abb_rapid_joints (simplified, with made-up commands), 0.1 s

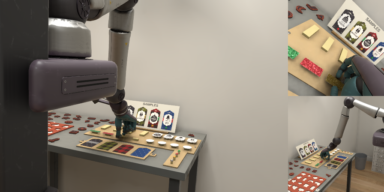R joints -4 73 8 93 25 -25 -23, 591 100 3, 0 0 -100, 100 1 0, 11, tips 18 28 106, 18 66 108, 6 44 74, -10 40 66, -22 39 60. Torso joints 832. Base. Camera -393 -373 348, 92 36 -15, 37 -93 6
MoveAbsJ [-4.4,72.8,8.4,92.8,24.9,-25.3,-22.6], v10, fine, tool0;
g_MoveTo 11.1;
Set_thumb [17.6,28.5,106.3];
Set_index [17.7,65.6,108.2];
Set_middle [6.4,43.6,74.0];
Set_ring [-9.5,40.4,66.3];
Set_little [-21.6,38.7,60.1];
Set_torso [832.2];
Set_base [0.0,0.0,0.0];

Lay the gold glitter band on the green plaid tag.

MoveAbsJ [-4.4,72.9,8.4,92.8,24.9,-25.3,-22.6], v10, fine, tool0;
g_MoveTo 7.4;
Set_thumb [17.7,32.5,106.3];
Set_index [17.7,61.6,107.2];
Set_middle [6.5,43.9,73.3];
Set_ring [-9.5,40.4,66.4];
Set_little [-21.4,38.7,60.2];
Set_base [0.0,0.1,0.0];
